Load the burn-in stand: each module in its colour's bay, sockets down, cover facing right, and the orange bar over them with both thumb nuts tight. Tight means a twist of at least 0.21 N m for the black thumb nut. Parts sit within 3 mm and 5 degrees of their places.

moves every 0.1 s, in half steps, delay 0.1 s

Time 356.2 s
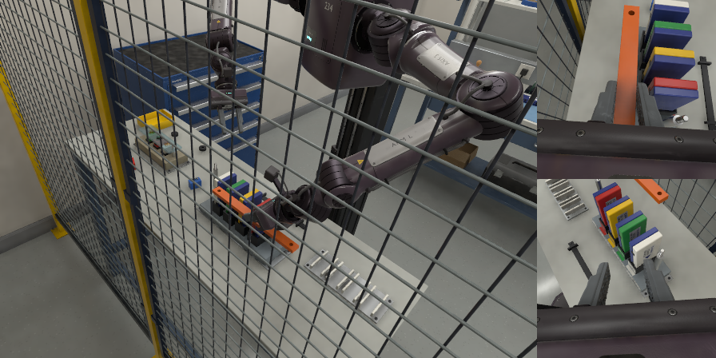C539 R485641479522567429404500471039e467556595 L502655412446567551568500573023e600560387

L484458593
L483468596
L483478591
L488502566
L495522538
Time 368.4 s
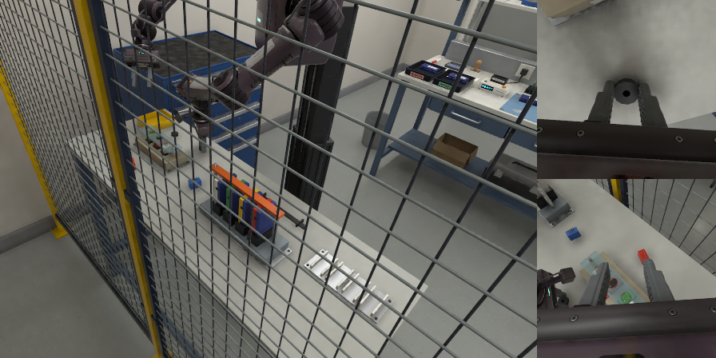C539 R401639539508567426401500490039e440555643 L451702544500600500464500593028e485607483

L504428498
L502418499
L501428497e472464489
L502456499e475468495
L502484499500500500500
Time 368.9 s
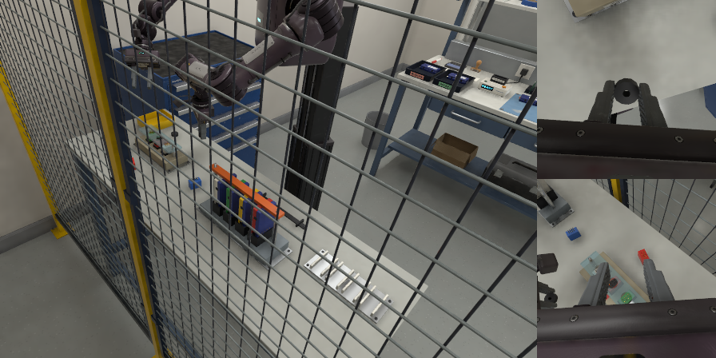C539 R401639539508567426401500490039e440555643 L451685544500600500464500593028e481602479

hold
hold
R512524510511498504508 L498480487506500508500e500486464
R521550523522494504500 L496460475515500517500e504474427
R526564529528490506500 L495446467521500521500e519474403
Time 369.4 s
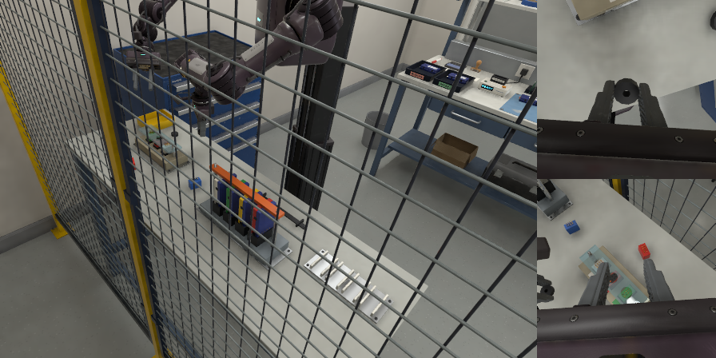C539 R402643542508571430401499488039e439555643 L451682543495600503464495593028e480599475

R528572533531490509500e485510479 L494440461524500521500
R529576535533490508500 L492430457521500521500
R530576537533490508500 L493424454517500516500
R527574540533490508500 L495422449
R528574542535490507500e480524465 L496420444500500500500e503440456
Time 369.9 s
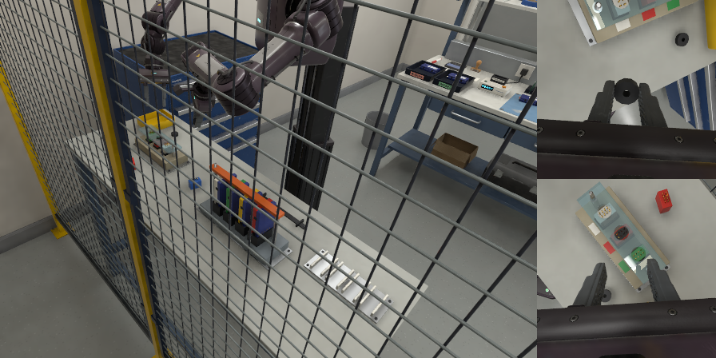C539 R409663551507589455403497478047e435557637 L448663531478595521467472590028e490592449

R527574540533490508500 L498422443488500490500e470410477
R526574538533492508500e481532458 L499424440481500480500e452384497
R526572538533492508500e482538455 L497428436477500476500e454376507
R525568537533490508500e485540452 L493436432477500476500e464380513
R525560532530490507500e490544458 L477460427481500480500e480396514
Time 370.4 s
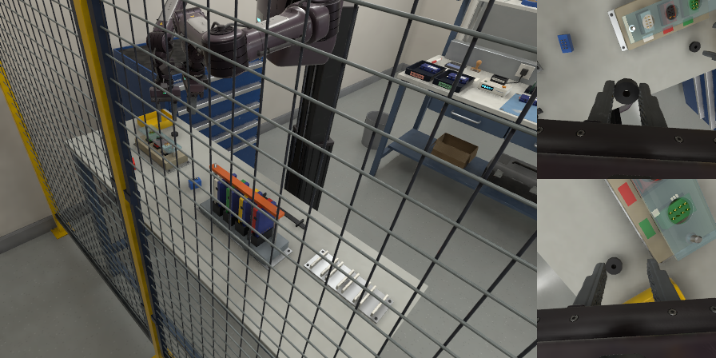C539 R416684562503599485405499468047e431565627 L447643515491599509465489593028e484567443

R522548527523494506500e495540464 L461484423487498487500e493416513
R513526516513496504500e497522477 L459504436492498493500e496440511
R504506504 L462514452e496460511
L478512473e498480505
R502498499 L494502492
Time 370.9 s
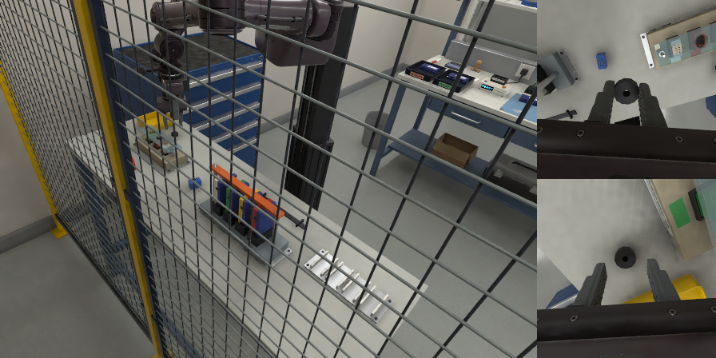C539 R419693567500600500407500464047e430572621 L437641498500600500463500593028e481546445

hold
hold
hold
hold
R504516498
R506532499
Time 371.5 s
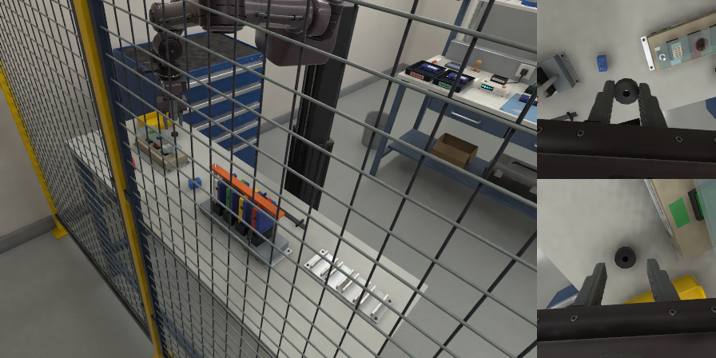C539 R419693567500600500407500464047e430572620 L437641498500600500463500593028e481545445

R507534501
R504526498
R502518499
R502512499
hold
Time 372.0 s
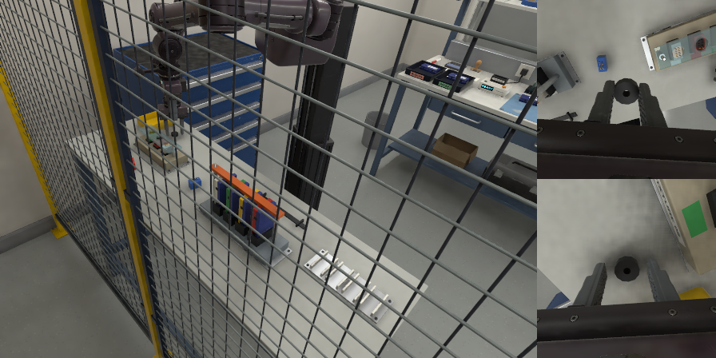C539 R419701567500600500407500464047e430577617 L437641498500600500463500593028e481545445

hold
R503498501500500500470
hold
hold
hold
hold
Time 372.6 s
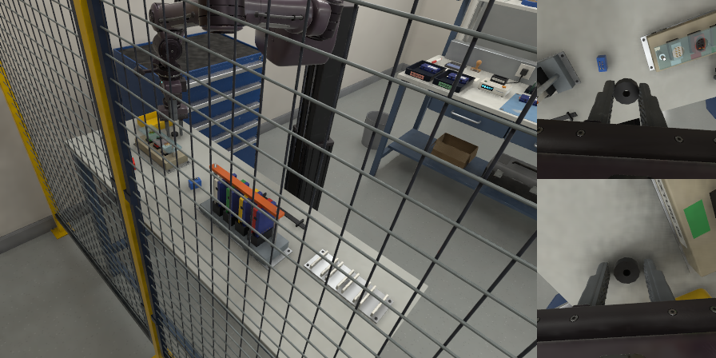C539 R419702567500600500407500464033e430577617 L437641498500600500463500593028e481545445

hold
hold
hold
R504462498
R504428498
R500418500
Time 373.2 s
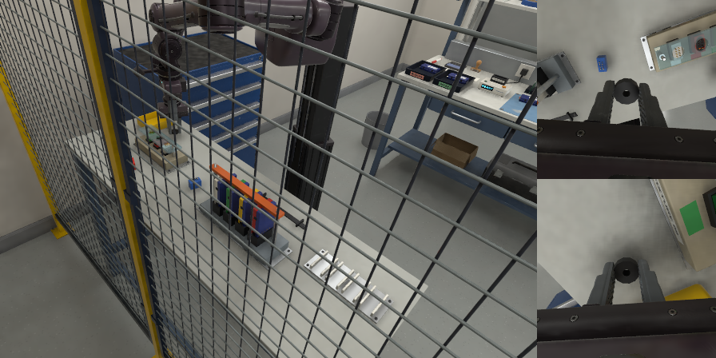C539 R419697567500600499407500464027e430575618 L437641498500600500463500593028e481545445

R503426501
R503456501
R502486499
hold
hold
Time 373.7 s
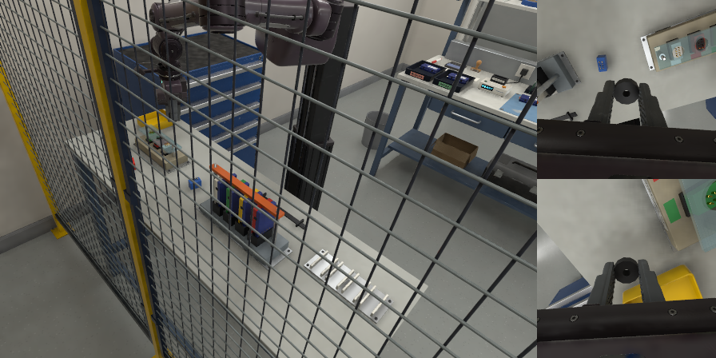C539 R419684567500600500407500464027e430568624 L437641498500600500463500593028e481545445

R502468499
R504436500
R504418500
R504412500
R502408499
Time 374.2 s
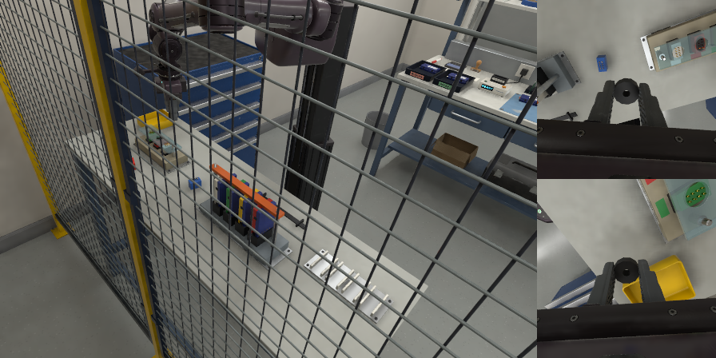C539 R419670567500600499407499464027e431562628 L437641498500600500463500593028e481545445

R502410499e504456509 Le497502504
R504418498
R504434498
R504462498
hold
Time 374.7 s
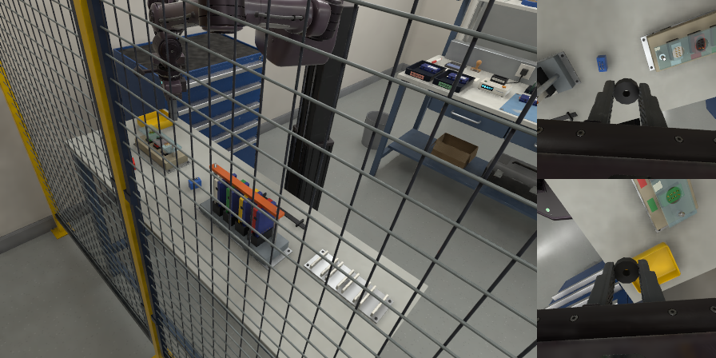C539 R419649567500600500407500464027e433552633 L437641498500600500463500593028e481545445

R502498499
hold
B500500501
B500500508
B500500522
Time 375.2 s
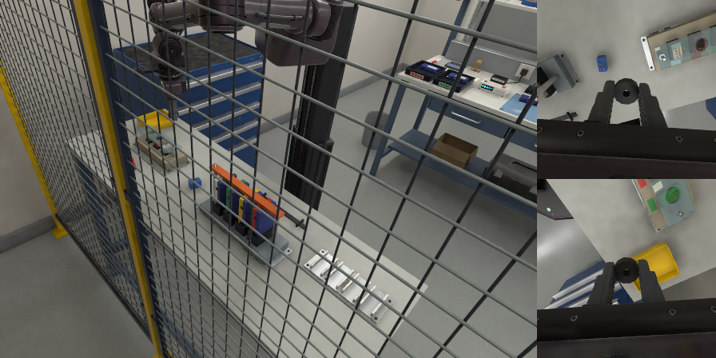C539 R419649566500600500407500463027e433551633 L437641498500600500463500593028e481545445

R504498498 B500499538
B499499551
B499499560
B499499566
B499499569
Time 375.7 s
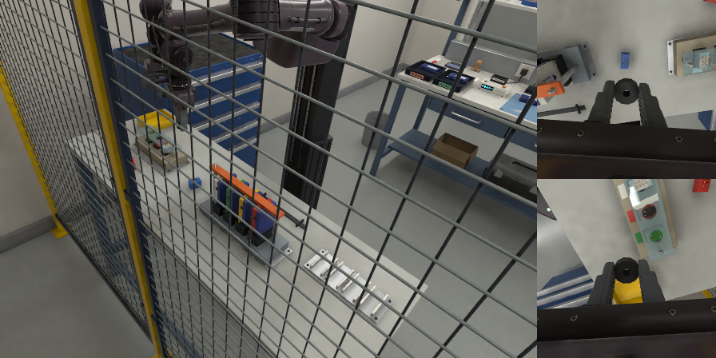C539 R418649546500600500415500447027e422551617 L448642481500600500447500585028e499545439

B499499568
B500499562
B500499553
B499499541
B499500527
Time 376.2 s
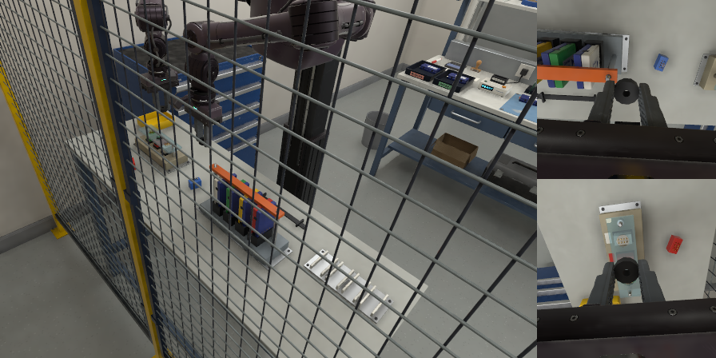C539 R423649519500600500430500429027e409551588 L467641463500600500429500570028e527545434

B500500512
hold
hold
hold
hold
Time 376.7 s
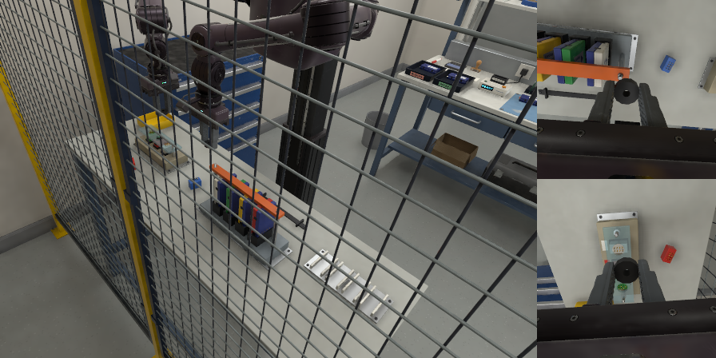C539 R424649516500600500432500427027e408551582 L470641461500600500426500568028e533545434

hold
R528492475 L524498481500488500500e517486494
R551488450 L546496463500476500500e542478486
R565484434 L562494449501470502500e562484480
R572482426 L568494444500468500500e571500476
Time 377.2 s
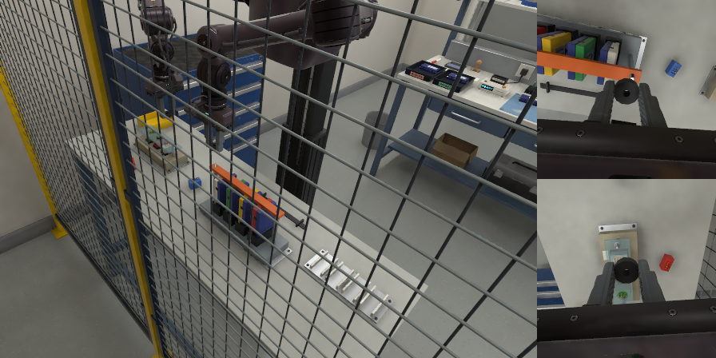C539 R431648509500600500432500427027e408551575 L476641457500600499419500558028e538543432

R575482422e520484401 L568494444500466500500e571504480
R572484426e529478401 L567494446500466500500
R570484429e536478406 L565494447500466500500
R570482429e546474405 L563492448500466500500
R570482429e553482409 L565494447499464498500
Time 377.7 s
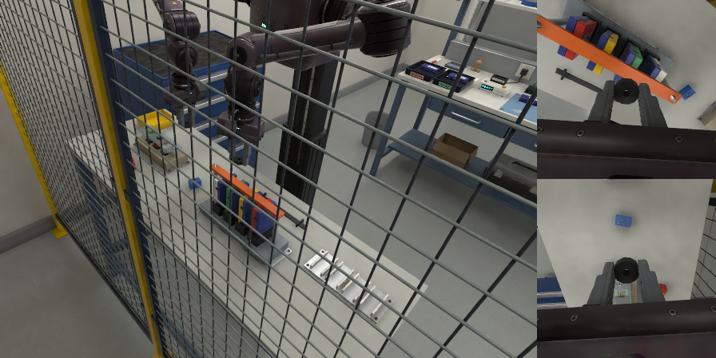C539 R451643488500600500432500427027e414546549 L494640441499600500404499529028e560543427

R571482427e554492417 L565494447499464498500
R571484427e561496420 L565494447500466500500
R568488430e568484426 L563494448500466500500
R559502439e566492436 L562496449500466500500
R546516453 L557502453499466498500
